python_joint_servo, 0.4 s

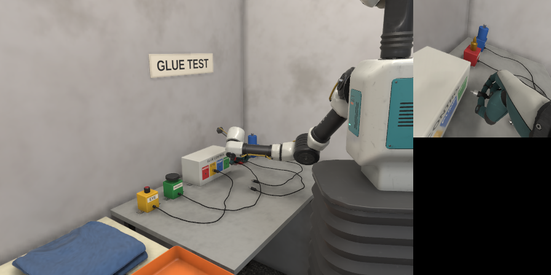R joints 19 34 69 -10 -87 119, 436 -625 61, 31 -19 -93, -53 -85 0, 3, tips 18 34 106, 18 58 107, 7 45 63, -10 42 56, -22 41 51. Torso joints 403. Base. Camera 312 785 569, 18 -95 -25, -98 -17 -4
arm.servo_j([0.326, 0.594, 1.209, -0.169, -1.511, 2.072])
arm.gripper.move(0.003)
arm.move_thumb(0.018, 0.034, 0.106)
arm.move_index(0.018, 0.058, 0.107)
arm.move_middle(0.007, 0.045, 0.063)
arm.move_ring(-0.010, 0.042, 0.056)
arm.move_little(-0.022, 0.041, 0.051)
torso.move(0.403)
base.move(0.000, 0.000, 0.000)

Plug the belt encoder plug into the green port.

arm.servo_j([0.365, 0.570, 1.092, -0.211, -1.420, 2.071])
arm.gripper.move(0.000)
arm.move_thumb(0.018, 0.039, 0.104)
arm.move_index(0.019, 0.051, 0.104)
arm.move_ring(-0.010, 0.044, 0.056)
arm.move_little(-0.021, 0.041, 0.051)
